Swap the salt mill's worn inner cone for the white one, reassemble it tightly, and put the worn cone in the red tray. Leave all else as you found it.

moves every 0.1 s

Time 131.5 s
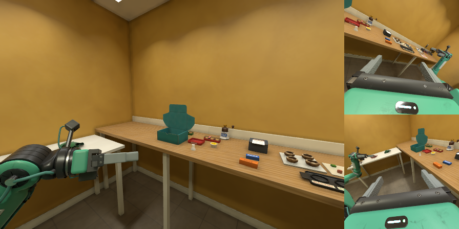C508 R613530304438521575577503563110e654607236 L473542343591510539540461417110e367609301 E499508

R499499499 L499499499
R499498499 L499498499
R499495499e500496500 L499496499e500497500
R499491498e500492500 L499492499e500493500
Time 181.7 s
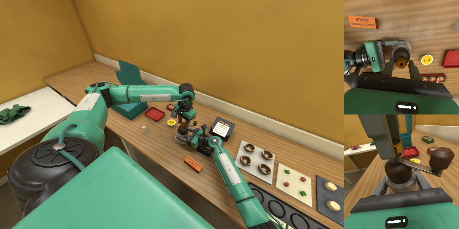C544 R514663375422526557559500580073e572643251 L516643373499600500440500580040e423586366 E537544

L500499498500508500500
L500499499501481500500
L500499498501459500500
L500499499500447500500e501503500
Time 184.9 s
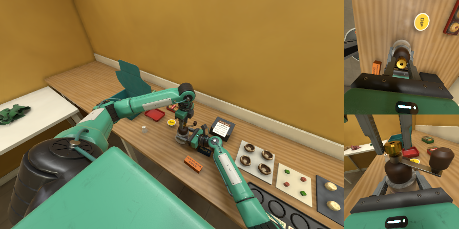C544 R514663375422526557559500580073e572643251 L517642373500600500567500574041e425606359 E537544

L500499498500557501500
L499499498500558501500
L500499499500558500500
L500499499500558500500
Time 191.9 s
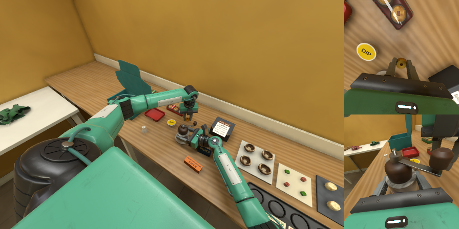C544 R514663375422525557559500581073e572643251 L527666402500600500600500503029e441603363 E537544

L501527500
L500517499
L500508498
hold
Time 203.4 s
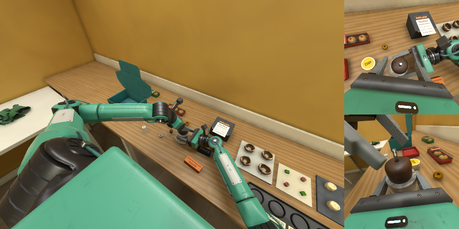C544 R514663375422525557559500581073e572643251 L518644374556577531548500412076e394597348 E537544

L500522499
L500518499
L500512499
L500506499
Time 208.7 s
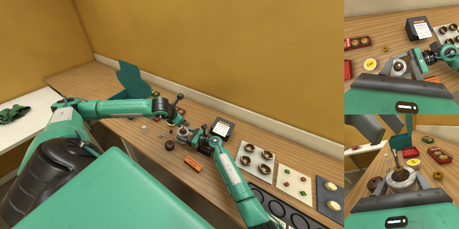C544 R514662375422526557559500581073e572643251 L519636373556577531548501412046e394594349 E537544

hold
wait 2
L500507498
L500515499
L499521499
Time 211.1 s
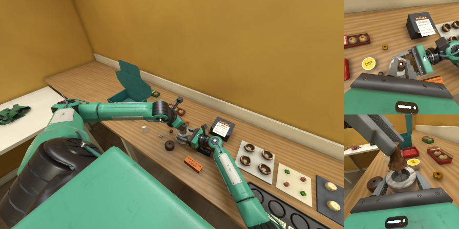C544 R514663375422526557559500581073e572643251 L518640374556577531548500412020e394595349 E537544

L499468499
L497472501500499500500
L491481509500496500500
L483491517501493500500
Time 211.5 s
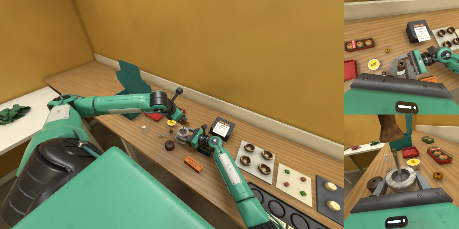C544 R514663375422526557559500581073e572643252 L517629376555577532550500413020e393590350 E537544

L474501527501489500500
L468509534500486500500
L463514541500484500500
L460518544501483500500
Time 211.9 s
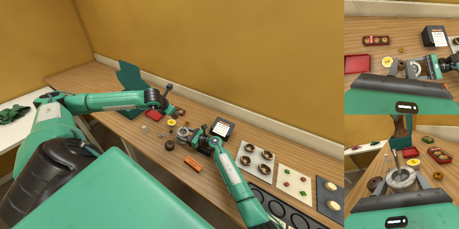C544 R514663375422526557559500581073e572643252 L504633390548577542565500424020e386585346 E537544

L459520544501482500500
L459520544501482500500
L458520544500483500500e495494497
L460520542500483500500
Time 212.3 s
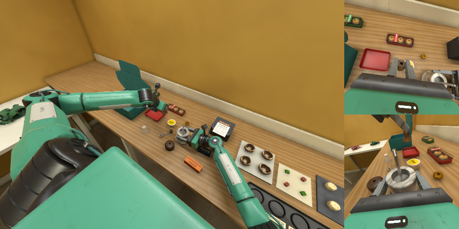C544 R514663375422526557559500581073e573643251 L487642410537577553582500443020e383581343 E537544

L464518537501485500500
L470518530501487500500
L477517524501490500500
L483517517500493500500
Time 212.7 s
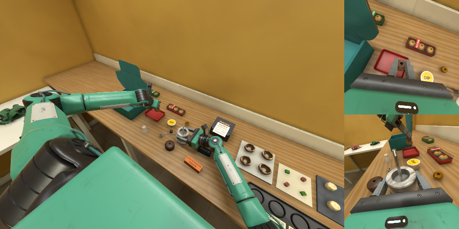C544 R514663375422526557559500581073e573643251 L474650424526576559591500459020e383583343 E537544

L489515510500495500500
L494513505
L498507501
hold
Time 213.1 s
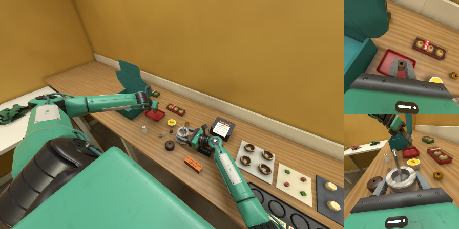C544 R514663375422526557559500581073e573643251 L471656428524577560593500464020e384586343 E537544

hold
L500498497
hold
L500502498
L500508498
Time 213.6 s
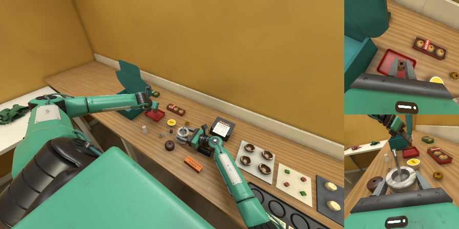C544 R514663375422526557559500581073e573643251 L471657427524577560593500463020e384586343 E537544

L500514498
L500517499
L500516499
L500512498
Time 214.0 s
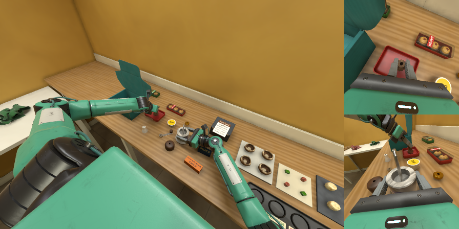C544 R514663375422526557559500581073e573643251 L471665427524577560593500463020e385590343 E537544

L499508498
hold
L500500498500500500526
hold
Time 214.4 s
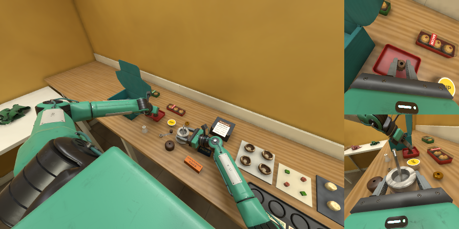C544 R514663375422526557559500581073e573643251 L470667427523577560593500463034e386591343 E537544

hold
hold
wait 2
L500488499
L500479497501501500500
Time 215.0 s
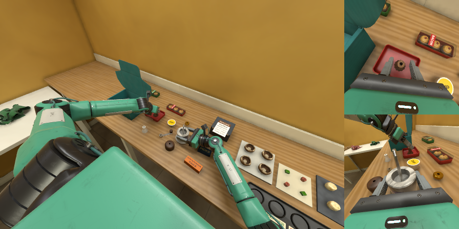C544 R514663375422526557559500581073e573643251 L471664428524577560593500463046e386591343 E537544

L498474490501506500500
L495478480500514500500
L490483469499524501500
L487490459499532501500
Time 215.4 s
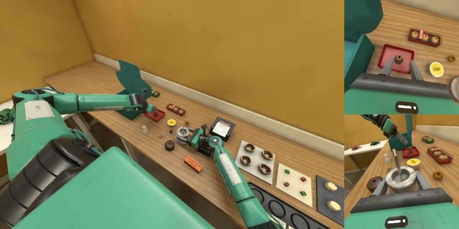C544 R514663375422526557559500581073e573643251 L468656419537577552581501442046e379578341 E537544

L487495460500531500500
L489497468500525499500
L491499473500521500500
L491500474500520500500
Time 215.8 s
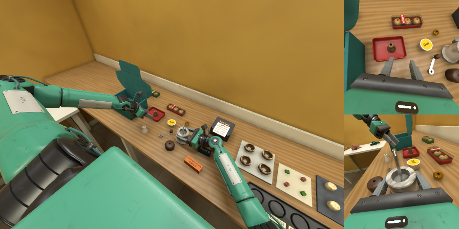C544 R514663375422526557559500581073e573643251 L463656407553577536556501417046e374562336 E537544

L491501473500520500500
L491501472500521500500
L491502472500521500500
L491503473500521500500
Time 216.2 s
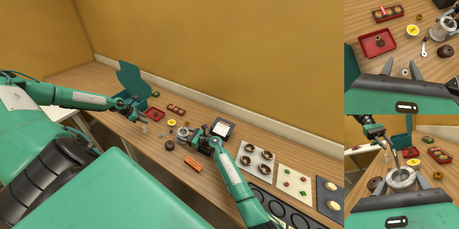C544 R514663375422526557559500581073e573643251 L458657396561577519529501404046e372556334 E537544

L493505478500517500500
L495506485500511500500
L498505491500506500500
hold
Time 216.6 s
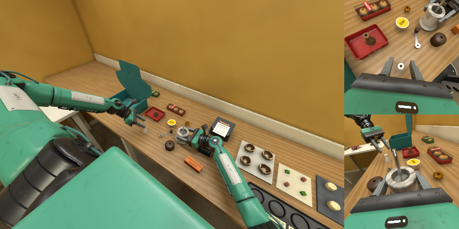C544 R514663375422526557559500581073e573643251 L457660391563577510515501401046e372556333 E537544

hold
hold
L499507498
L499516497
L499519497
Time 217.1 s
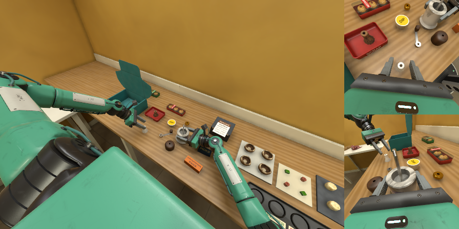C544 R514663375422526557559500581073e573643252 L456663391563577510515500401046e372558334 E537544

L499514498
L500508498
L500502498500500500467
L500499498
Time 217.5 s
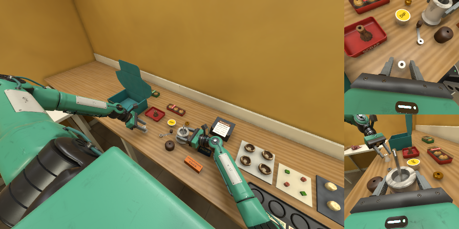C544 R514663375422526557559500581073e573643251 L456668391563577510515500401038e373561335 E537544

hold
hold
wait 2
L500488498
L503477497500499500500
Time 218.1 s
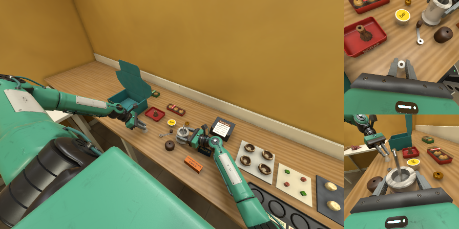C544 R514663375422526557559500581073e573643251 L456666390564577510515500401021e373560335 E537544

L510463495500498500500
L521456492500497500500
L534456490500495500500e499489497
L545461487500493500500e502501502
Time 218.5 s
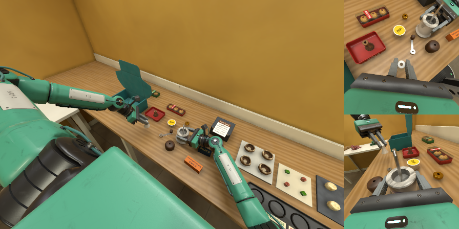C544 R514663375422526557559500581073e573643252 L464651388562577513520500402021e371552333 E537544

L552468486500492500500e504513507
L553474485500492500500
L555478485500491499500
L557477485501490499500
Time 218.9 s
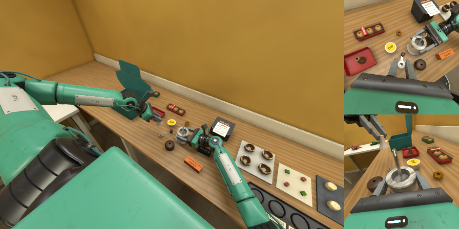C544 R514662375422526557559500581073e573643252 L486639383561577519531500405021e374561336 E537544

L558477485501490499500
L557478486501490500500e531562524
L550483487500491500500e536556523
L541488489500493499500e537545519
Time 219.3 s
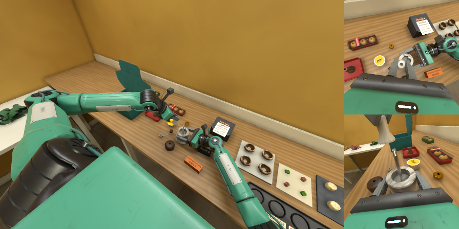C544 R514662375422526557559500581073e573643251 L509631377557577528543500410021e386585345 E537544

L529496491500495499500e528533512
L519502493501496500500e521523508
L510504495
L504502496
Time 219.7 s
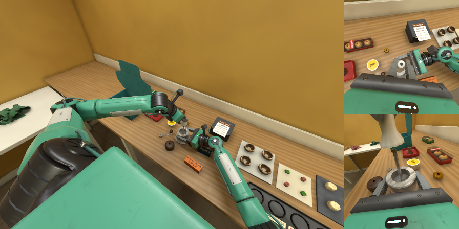C544 R514663375422526557559500581073e572643251 L518631374556577531548500413021e395595349 E537544

hold
L500499498
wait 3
L500499498
L500501498
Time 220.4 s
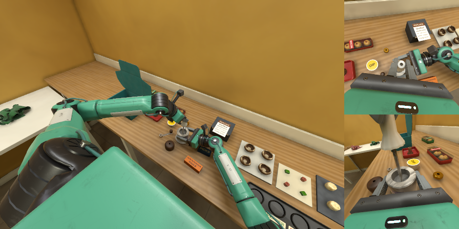C544 R514663375422526557559500581073e572643251 L519632374556577531548500412021e395595349 E537544

L500503498
L500504498
L500504498
L500504498
